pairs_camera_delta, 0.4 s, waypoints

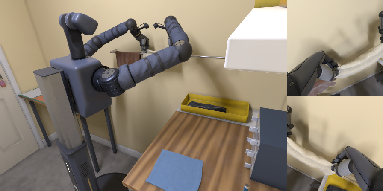R 189 -295 1152, -2 87 50, 50 -42 75, 0, tips 13 39 124, 21 51 126, 4 52 125, -12 52 121, -27 56 109. L 21 -326 1248, 19 90 38, -50 42 -75, 0, tips 14 -39 124, 21 -52 126, 4 -52 125, -12 -52 121, -27 -55 109. Base. Camera 768, -8 -89 -44

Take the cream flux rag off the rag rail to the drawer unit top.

R: position x=+0 y=+1 z=-1 rotation rx=-0.4 ry=+0.0 rz=+0.1 thumb thumb_x=+3 thumb_y=+15 thumb_z=-5 index index_x=-1 index_y=-9 index_z=-4 middle middle_x=+1 middle_y=-6 middle_z=-2 ring ring_x=+0 ring_y=+0 ring_z=+0 little little_x=+0 little_y=+1 little_z=+0 | L: position x=+0 y=+1 z=-2 rotation rx=-0.2 ry=-0.2 rz=+0.4 thumb thumb_x=+2 thumb_y=-6 thumb_z=-2 index index_x=-1 index_y=+5 index_z=-1 middle middle_x=+1 middle_y=+3 middle_z=-1 ring ring_x=+0 ring_y=+0 ring_z=+0 little little_x=+0 little_y=+0 little_z=+0
